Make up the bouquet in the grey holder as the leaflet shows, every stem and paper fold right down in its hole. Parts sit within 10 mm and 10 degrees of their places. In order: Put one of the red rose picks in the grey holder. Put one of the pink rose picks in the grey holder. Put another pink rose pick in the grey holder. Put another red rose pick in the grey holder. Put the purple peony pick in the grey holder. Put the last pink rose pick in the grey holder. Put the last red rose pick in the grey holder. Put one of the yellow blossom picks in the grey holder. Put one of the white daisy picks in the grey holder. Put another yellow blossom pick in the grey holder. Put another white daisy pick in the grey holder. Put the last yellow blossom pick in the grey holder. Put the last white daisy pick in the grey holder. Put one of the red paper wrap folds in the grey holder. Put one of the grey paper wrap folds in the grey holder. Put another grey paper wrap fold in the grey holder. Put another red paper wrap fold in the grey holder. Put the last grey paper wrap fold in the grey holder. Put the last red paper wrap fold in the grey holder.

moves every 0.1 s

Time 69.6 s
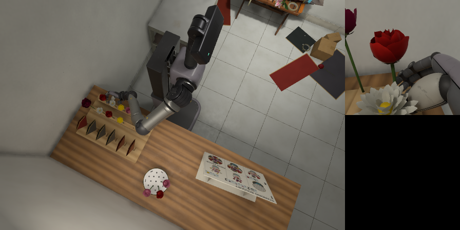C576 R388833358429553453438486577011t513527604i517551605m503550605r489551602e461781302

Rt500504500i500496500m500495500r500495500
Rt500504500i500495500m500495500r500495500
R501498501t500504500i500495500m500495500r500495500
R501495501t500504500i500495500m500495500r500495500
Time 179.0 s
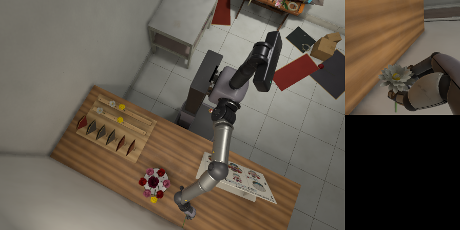C576 R524818180474584453592507460000t513532604i518542605m503545605r489539602e553729245

R503479502
R502486501
R502492501
hold
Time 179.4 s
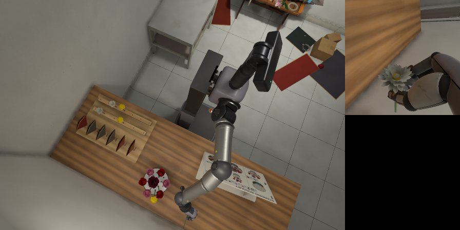C576 R524813180474585453592507460000t513532604i518542605m503545605r489539602e555726246

hold
hold
hold
Re506506497
Re514511494
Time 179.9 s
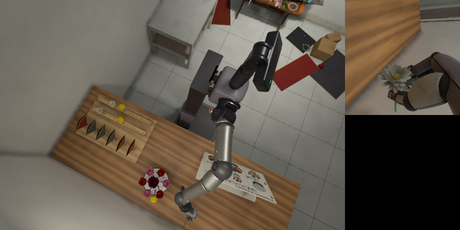C576 R524813180474585453592507460000t513532604i518542605m503545605r489539602e556726246

Re521518491
Re522520491
Re523524491
Re523526492
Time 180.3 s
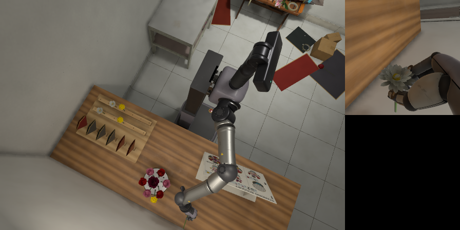C576 R524813180474585454592507460000t513532604i518542605m503545605r489539602e563731243

Re522528493
R500499501e520531494
R500499501e520532496
Re517532497
